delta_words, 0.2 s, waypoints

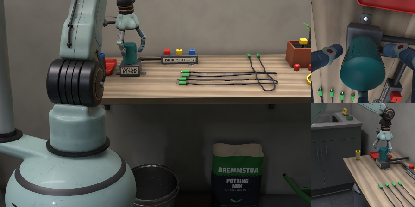R -129 476 1427, 0 100 1, 44 -1 90, 68, tips 0 -42 146, 36 21 146, -36 21 146. Camera 582, -2 45 89, 100 4 0

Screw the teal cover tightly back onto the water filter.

R right 0 ccw 27 open 1t500500500i500501500m500500500
